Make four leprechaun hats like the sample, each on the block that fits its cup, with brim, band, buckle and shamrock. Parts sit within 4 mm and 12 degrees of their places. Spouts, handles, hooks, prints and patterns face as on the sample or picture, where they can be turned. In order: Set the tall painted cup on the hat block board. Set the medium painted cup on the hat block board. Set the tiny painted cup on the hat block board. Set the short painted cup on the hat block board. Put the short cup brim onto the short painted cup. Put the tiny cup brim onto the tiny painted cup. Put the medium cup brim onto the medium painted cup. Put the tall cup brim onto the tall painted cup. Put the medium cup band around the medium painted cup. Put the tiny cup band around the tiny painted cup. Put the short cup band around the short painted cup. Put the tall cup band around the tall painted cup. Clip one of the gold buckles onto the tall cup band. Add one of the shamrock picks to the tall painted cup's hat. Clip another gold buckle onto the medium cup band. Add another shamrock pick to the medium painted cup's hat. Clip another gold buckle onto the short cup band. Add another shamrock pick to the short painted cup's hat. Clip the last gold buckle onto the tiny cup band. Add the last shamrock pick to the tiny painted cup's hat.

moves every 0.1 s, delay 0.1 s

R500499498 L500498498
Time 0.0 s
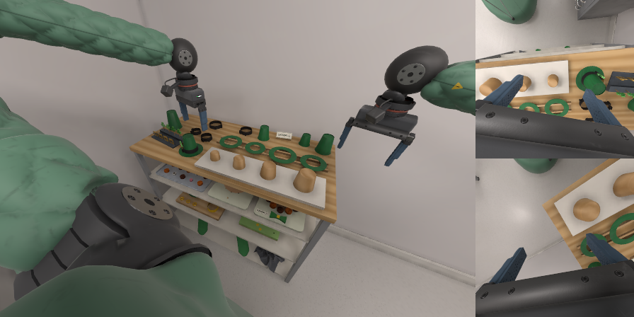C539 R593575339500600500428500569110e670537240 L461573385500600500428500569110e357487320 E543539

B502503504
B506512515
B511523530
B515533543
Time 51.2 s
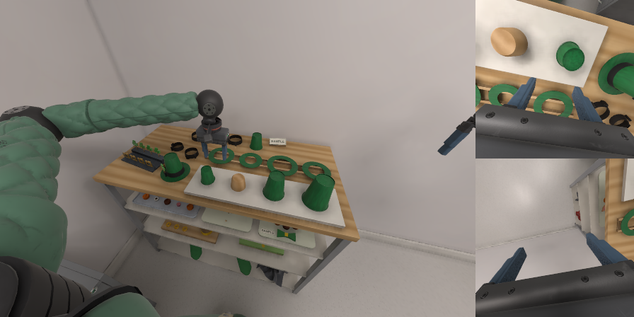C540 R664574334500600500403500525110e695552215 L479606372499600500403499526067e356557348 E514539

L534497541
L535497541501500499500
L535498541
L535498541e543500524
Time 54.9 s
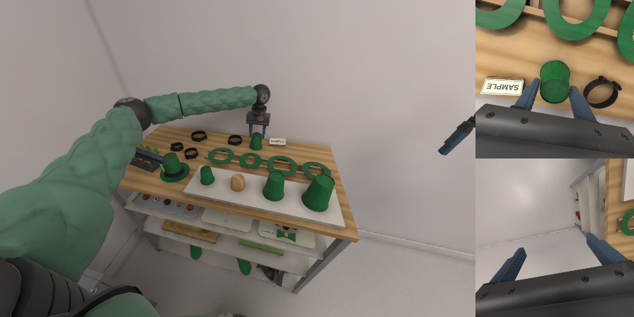C540 R663574333500600500403500525110e695551214 L527616426500600501403500526054e410561375 E514539

hold
hold
L499498499500500500497
L499498499500500500496
L499498499500500500509
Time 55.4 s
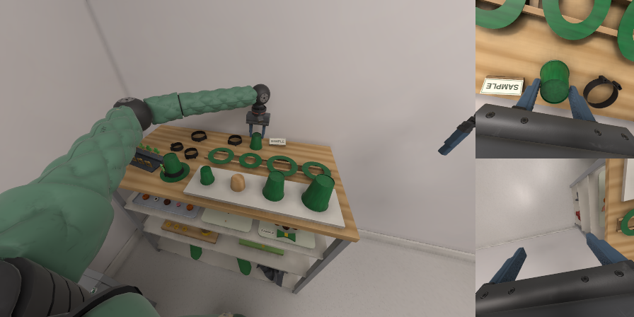C540 R663574333500600500403500525110e695551214 L527616427500600501403500526051e410561375 E514539

L499499499500500500497
L499499499500500500496
L498499499500500500509
hold
hold
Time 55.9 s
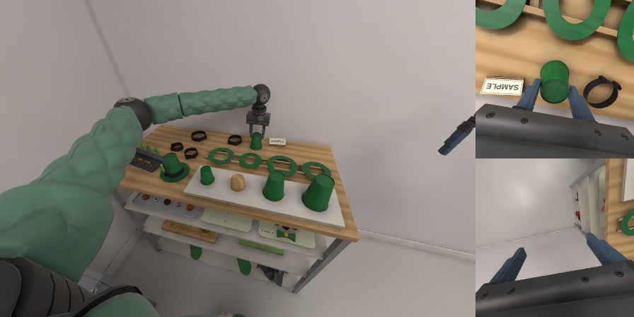C540 R663574333500600500403500525110e695551214 L527616426500600501403500526051e410561375 E514539

hold
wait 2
L499493498
L498486497
L496477490
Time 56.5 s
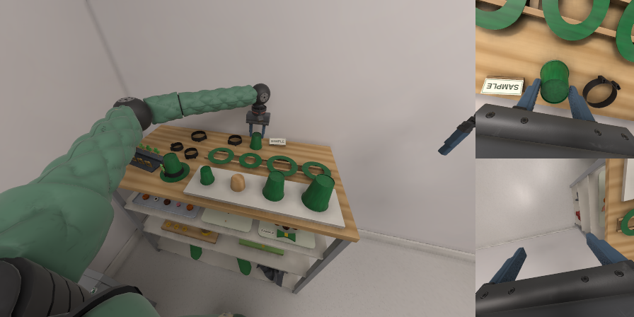C540 R663574333500600500403500525110e695551214 L527615426500600501403500526050e410561375 E514539

L493473481
L489471469e486490496
L484473459e480489494
L482478452e478492493
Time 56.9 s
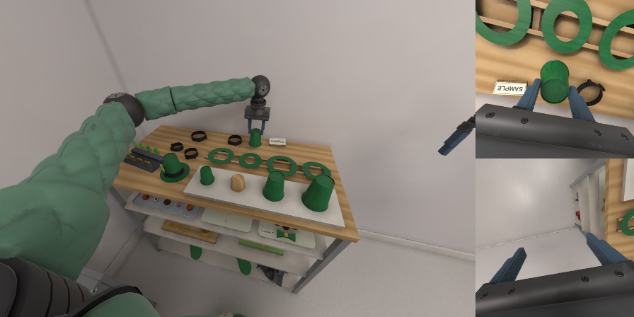C540 R663575333500600500403500525110e695552214 L523605417500600501403500526050e405557374 E514539

L481483449e477495492
L482486448
L481488447
L481489447
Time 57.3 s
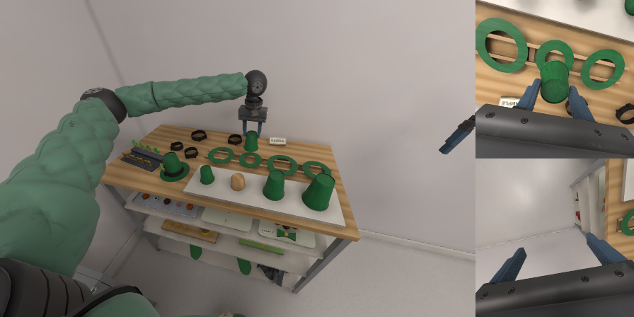C540 R663573333500600500403500525110e695551215 L516597396500600501403500526050e394552370 E514539

L481490448
L481491446e482498492
L481493447e483496492
L482494449e486498493
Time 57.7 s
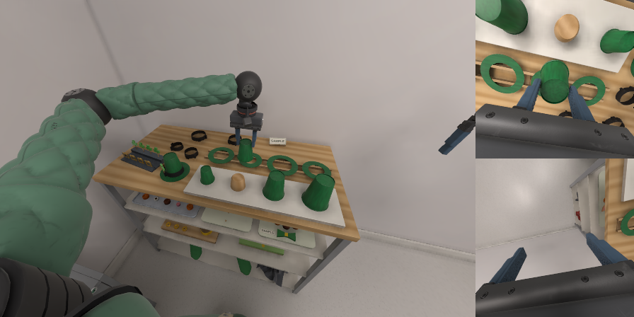C540 R663574333500600500403500525110e695552215 L509594375500600501403500526050e384552366 E514539

Re500502506 L484497454e488500494
L489500467
L493504480
L496502491500500500500
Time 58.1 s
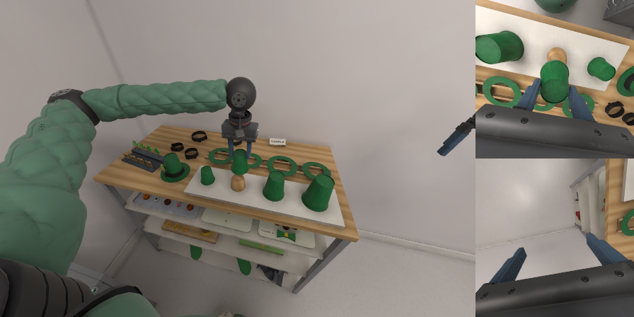C540 R663575333500600500403500525110e695552215 L503594360500600501403500526050e378551363 E514539

L498500497
hold
hold
L498502494
L496507490
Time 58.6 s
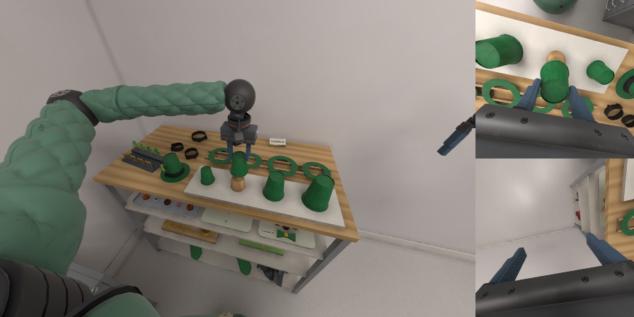C540 R663574333500600500403500525110e695552215 L503595357500600501403500526050e377551363 E514539

L496515488499500499500
L496522490
L497527493
L498527497
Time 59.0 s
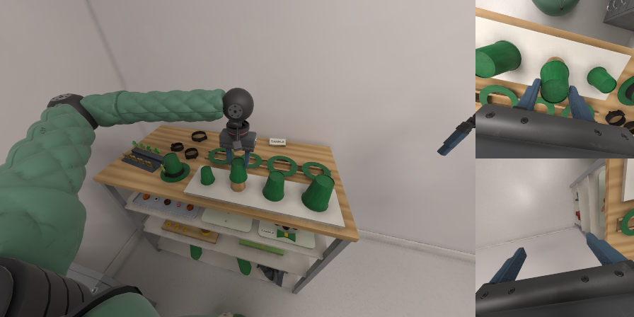C540 R663574333500600500403500525110e695552215 L502599354500600500403500526050e376555362 E514539

L499522499
L499515500
L499510499e501505501
L499506499e501502501
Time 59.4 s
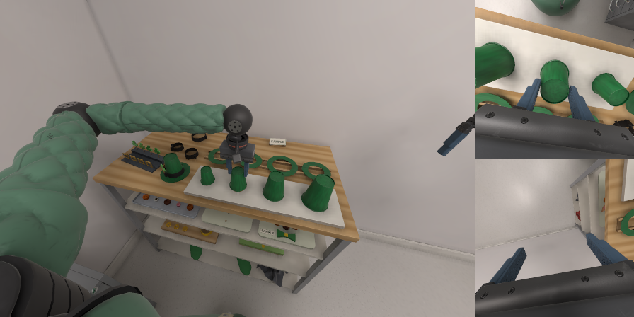C540 R663574333500600500403500525110e695552215 L502610353500600500403500526050e376560362 E514539

hold
L499500499500500500514
hold
hold
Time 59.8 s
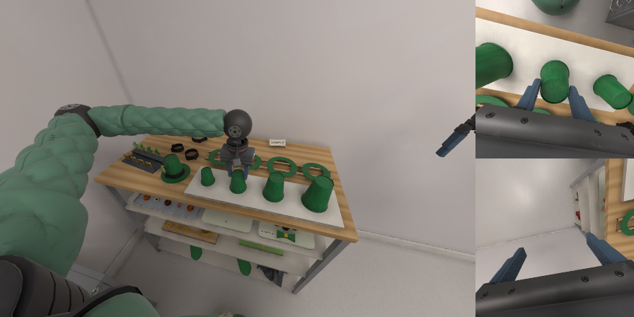C540 R663576333500600501403500525110e695552215 L502613353500600500403500526050e376561362 E514539

hold
hold
hold
R496500500500502500500 L499492500
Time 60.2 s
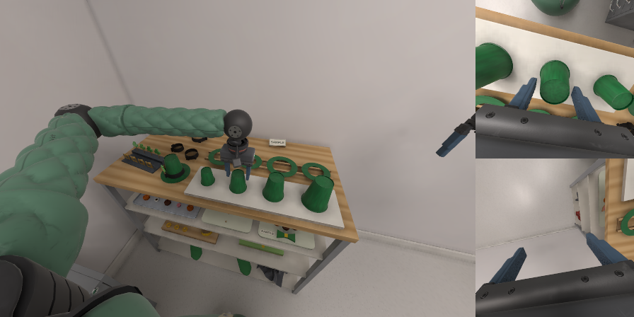C540 R663576333500600500403500525110e695552215 L502614353500600500403500526064e376561362 E514539

R493503503500505500500 L499485500
R487507507500509500500 L501475500500501500500
R482511510499513500500 L505468501500504500516
R478514512499516500500 L512465505501508500500
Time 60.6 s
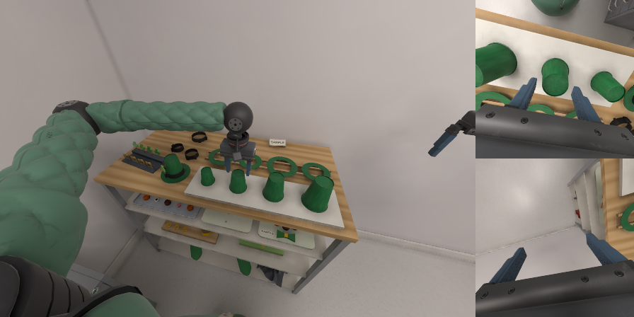C540 R661578335500600500405500532110e695552217 L502608353500600500404500526064e376559362 E514539

R476516514500517500470 L519468507502513499500
R476516514500517500500 L526477509502516499500
R476516513500517500500 L529486511502518499500e529492514
R475516514500518501500 L531494511502520499500e531496514
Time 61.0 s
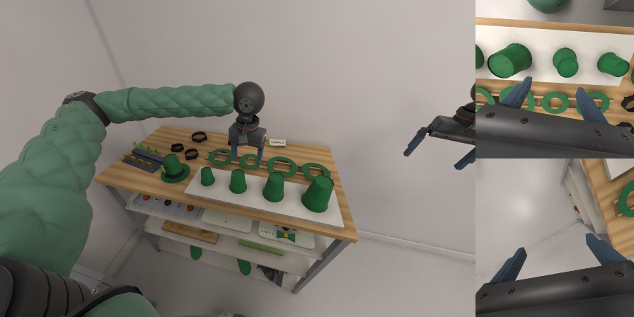C540 R651586341500600499417500556097e695554224 L511595357501600502411500545080e384553366 E514539

R476515513500518501500e498501524 L529499511502519499500e530502512
R476515513499518501500 L530503511503519498500
R476515514500517500500 L530506511502519498500
R476516514500517500500 L530509511502520498500
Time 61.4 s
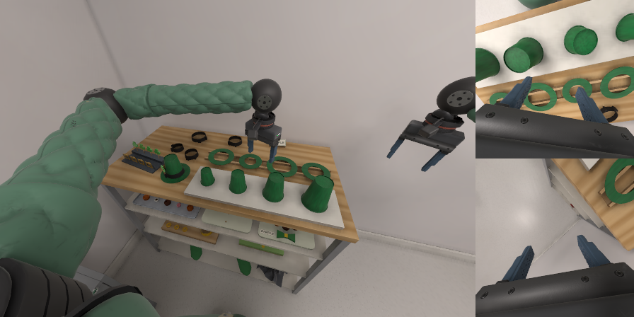C540 R642592347498600499432500574080e693554233 L523595361504600504424500565080e396552371 E514539

R476516514500517501500 L531510511502520498500
R476516513500518501500 L531511511502520497500
R476516514500518501500 L531511511502519497500
R475516514500518500500 L531512511502519497500
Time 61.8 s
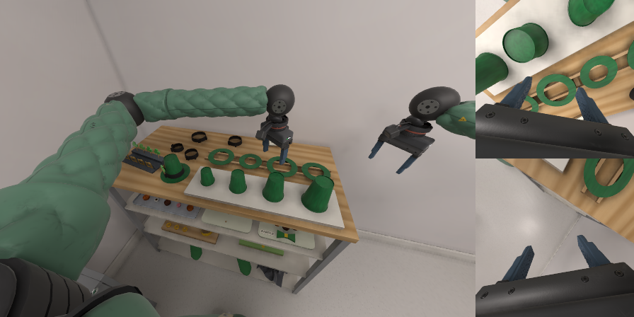C540 R631600353497600499456500590080e692556241 L537601366508600504449500586080e406556374 E514539

R475516514500518500500 L531512511501520498500
R475516514500517501500e492504525 L531513510501520497500e527510506
R475517514500517501500e491505528 L532513510501520497500
R476517514500518501500 L531514510501519497500
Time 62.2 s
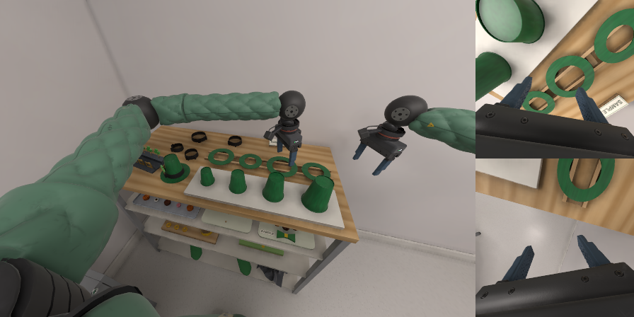C540 R622608359496600499480500598080e689558251 L551606371513599503475501597080e417560376 E514539

R476517514500518501500 L530515510501519497500
R476517514500517501500 L530516510501519497500
R476518514501517500500 L530518510500519497500
R477518513501516500500 L529521509500518497500
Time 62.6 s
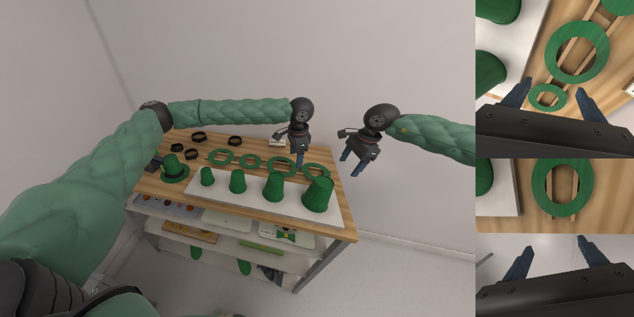C540 R612616366495600500505500600080e686561260 L564613375516599499503500600080e428564378 E514539

R479518511500515501500 L527523509500517498500
R485514508500511501500 L518520506500512498500
R490511504501507500500 L510517503500507499500
R495504501 L502508501
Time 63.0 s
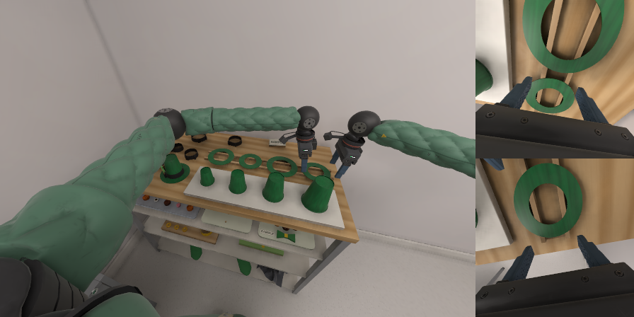C540 R605623370494600501524500597080e683565267 L574623378518598494524501597080e437571378 E514539

hold
R499498499500500500500
hold
hold
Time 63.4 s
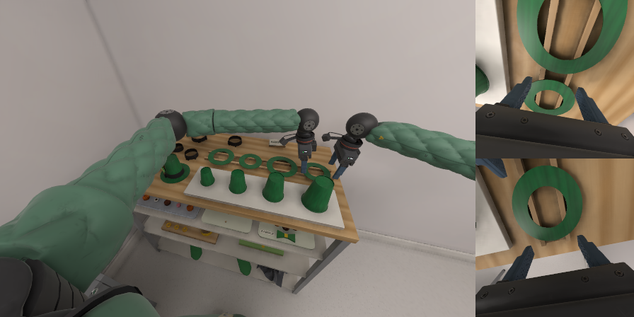C540 R604624370494600502526500597080e683566268 L575624379518598495525501597080e438573378 E514539

hold
R500498499
hold
hold
hold
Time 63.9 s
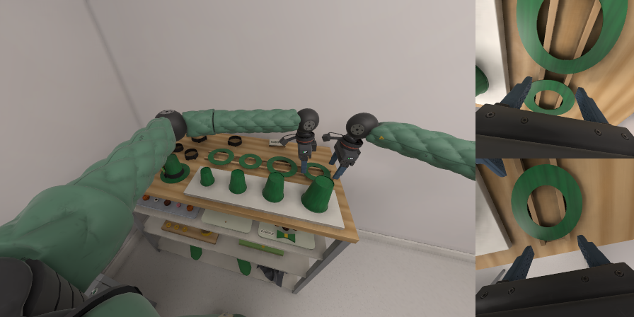C540 R605624370494600502526500597080e683566268 L575625379518598495525501597080e438573378 E514539

R499503499 L498504498501500499500
R499509500 L498510498
R498513500 L499514498e503508499
R496512500 L501512498
R494508500 L503507498
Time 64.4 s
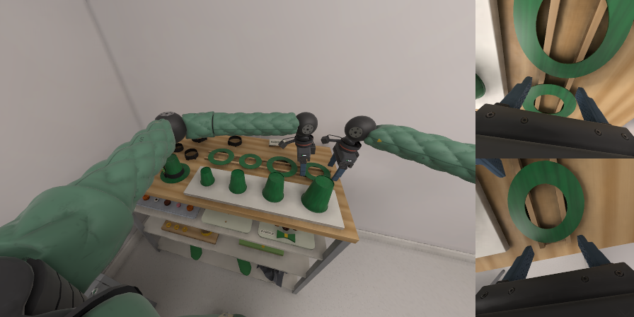C540 R605627370494600502525500597080e683567268 L574628378519598495525500597080e438574378 E514539

R493503501 L505503497
R494499501 L504499498
R495498500 L502499498
L501498499
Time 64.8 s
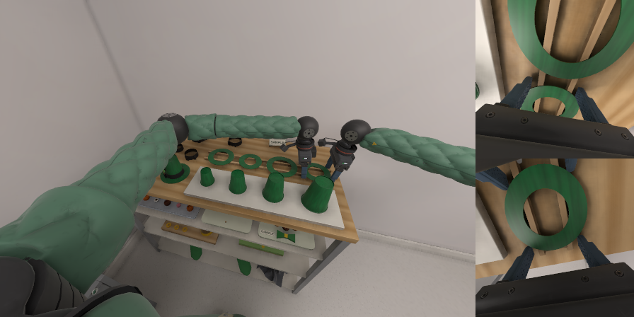C540 R603631371494600501525500597080e682569269 L576631377519598495525500597080e439576377 E514539

hold
hold
R496494500 L501494499
R496488500 L500489499
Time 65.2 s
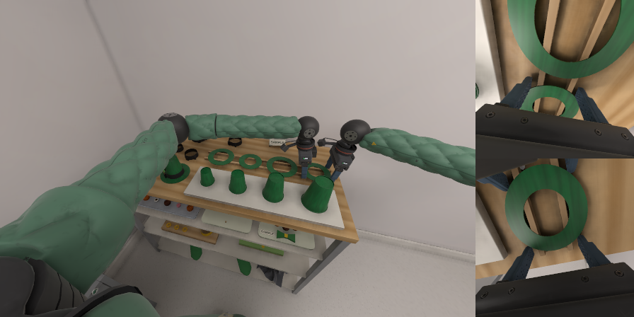C540 R603631371495600501526500597080e682569270 L576631378518598495525500597080e440575377 E514539

R495481499e497493507 L499481498
R493475498 L497474497
R487467497 L491466496
R480461495 L484462494e489484501
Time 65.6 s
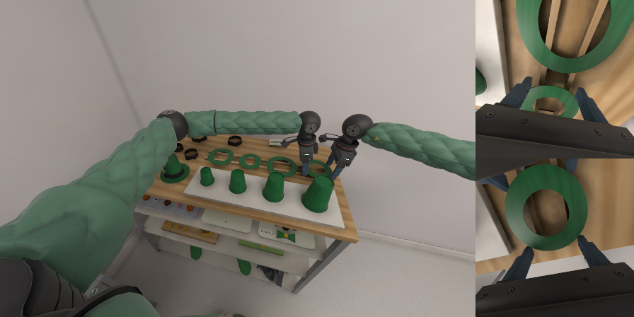C540 R602624371495600502526500597080e682565270 L576625377518598496525500597081e439572378 E514539

R471460493 L475461492e481484500
R463464491 L467463490e474485499
R454469489 L459469488
R448473488 L453474487
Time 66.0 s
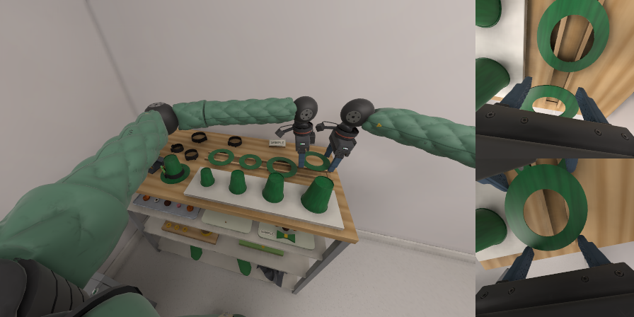C540 R592610368495600502526500597080e680560274 L566611375518598496525499597081e430565378 E514539

R445477487 L449478486
R444483486e480493532 L448483484
R442487485 L446487483
R441489485 L445489483e449498485
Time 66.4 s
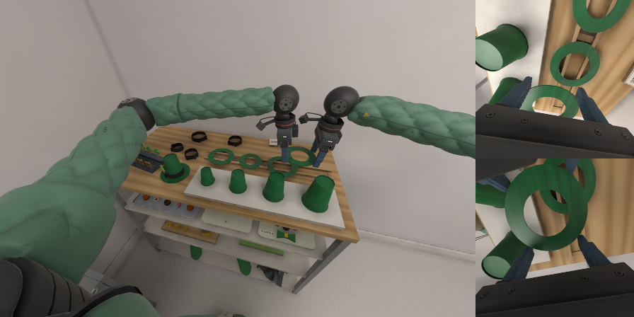C540 R572601363495600502526500597080e674556285 L546602370519598496525499597081e411561375 E514539

R442492485e472499536 L446492484e449500481
R442494485e471498537 L446494484e450502480
R441494485e468495537 L446494484e448500476
R441500484 L445500483
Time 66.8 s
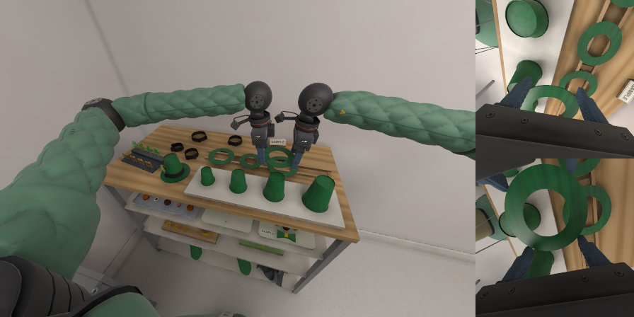C540 R550598358495600502526500597080e664553299 L524598364519598496525499597081e389560367 E514539

R442500485 L446500484
R443504485 L447505484
R449511487 L453511485
R458517489 L462517487
